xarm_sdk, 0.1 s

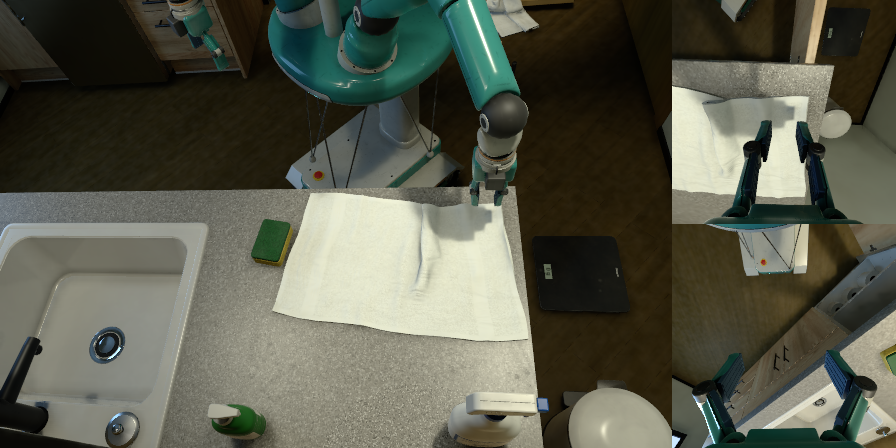R 435 59 1078, 0 0 -100, 0 100 0, 96. L 224 688 943, 3 2 -100, -70 71 -1, 31. Camera 701 983 1821, -22 -46 -86, -75 64 -15
right.set_servo_cartesian([435.1, 59.2, 1077.6, 180.0, -0.1, -180.0])
right.set_gripper_position(850)
left.set_servo_cartesian([224.4, 688.1, 943.3, -179.6, 1.9, -135.5])
left.set_gripper_position(277)

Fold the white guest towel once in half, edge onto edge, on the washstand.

right.set_servo_cartesian([435.1, 59.1, 1077.6, 180.0, 0.0, -180.0])
left.set_servo_cartesian([198.5, 698.0, 935.9, -180.0, 0.6, -135.0])
